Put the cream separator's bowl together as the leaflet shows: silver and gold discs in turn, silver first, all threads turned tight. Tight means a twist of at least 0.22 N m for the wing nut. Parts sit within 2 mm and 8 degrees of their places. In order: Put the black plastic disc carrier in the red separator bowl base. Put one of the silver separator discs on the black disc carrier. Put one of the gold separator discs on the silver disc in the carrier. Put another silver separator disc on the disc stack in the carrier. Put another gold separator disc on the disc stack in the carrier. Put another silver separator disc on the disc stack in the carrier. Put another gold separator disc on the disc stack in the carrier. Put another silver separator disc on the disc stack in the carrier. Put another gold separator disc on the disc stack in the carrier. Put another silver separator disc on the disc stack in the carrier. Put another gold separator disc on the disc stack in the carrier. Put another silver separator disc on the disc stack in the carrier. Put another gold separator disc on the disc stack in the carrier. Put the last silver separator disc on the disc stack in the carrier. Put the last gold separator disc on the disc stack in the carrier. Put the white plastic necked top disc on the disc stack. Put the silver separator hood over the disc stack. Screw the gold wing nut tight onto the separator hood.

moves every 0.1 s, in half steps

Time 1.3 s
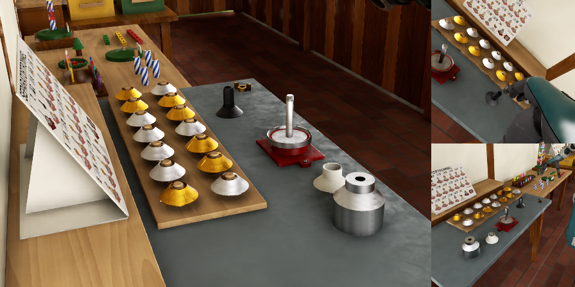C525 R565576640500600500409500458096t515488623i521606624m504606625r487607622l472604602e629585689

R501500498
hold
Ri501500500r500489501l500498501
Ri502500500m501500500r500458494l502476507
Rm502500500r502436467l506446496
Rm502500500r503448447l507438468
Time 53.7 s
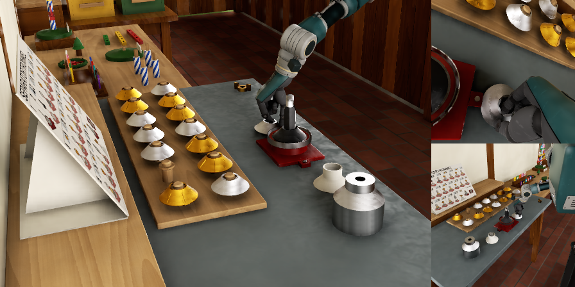C525 R538652599526596497404526510000t515539624i517555625m506544570r490540562l479539556e607570650

R501484498m500500498r499501498l500501499
R502480499t501503499
R502474499499500498500
R501468498498500494500l501500499
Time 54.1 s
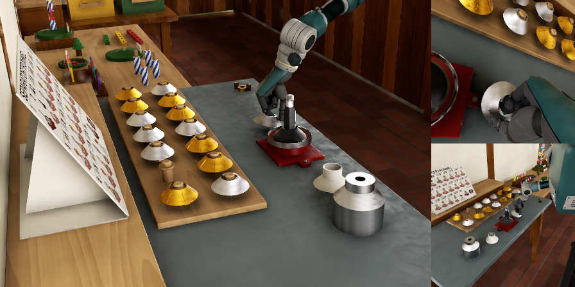C525 R538648599527596497404527510000t515540624i517555625m506544568r490541561l478540555e608568651

R499462496500500492500e498498501
R499462498500500492500e506512494
R499464498500500492500e506514494
R499470498500500494500e502512493
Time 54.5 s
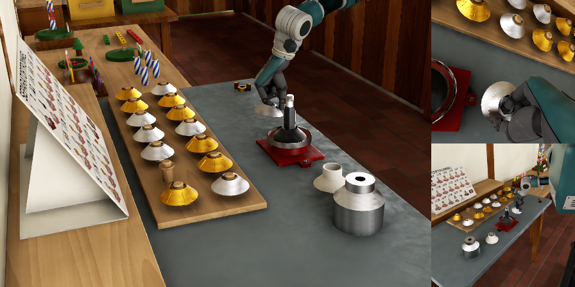C525 R538640599532595496406533510000t515540624i517555625m506544568r490541560l479540555e608569651

R499480498501500496500e499508496
R501492498
hold
hold
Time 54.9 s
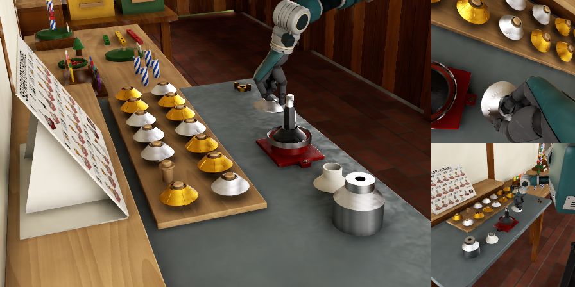C525 R538638599534594496407534510000t515540624i517555625m506544568r490541560l479540555e608570650

hold
hold
hold
R499500498
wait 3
R503486495500496500500
R503470489500492500500e501504498
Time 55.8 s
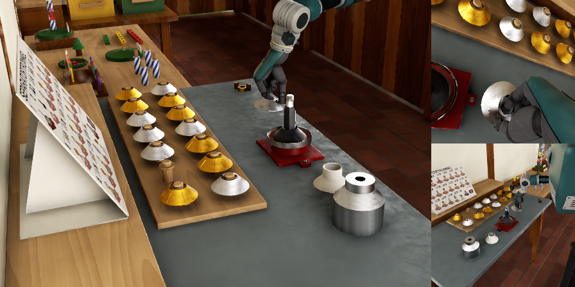C525 R538636598534594497406534508000t515540624i517555625m506544568r490541560l479540555e608570650

R505452484502488499500e500510494
R508440479503484497500e489498499
R509436476503482497500e484492501
R509436474501482498500e486506494
